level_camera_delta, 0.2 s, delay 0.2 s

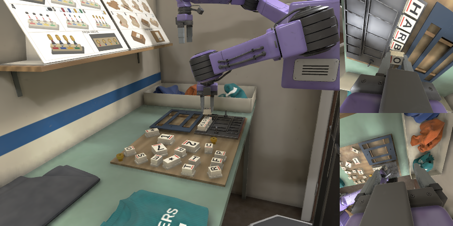R 78 53 1259, 0 100 0, 44 0 90, 94. L 160 366 1076, 0 100 0, -98 0 19, 33. Base. Camera 452, -2 33 94, 100 5 0

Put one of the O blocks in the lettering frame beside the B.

R500500500 L511506508500525500491 B500500500
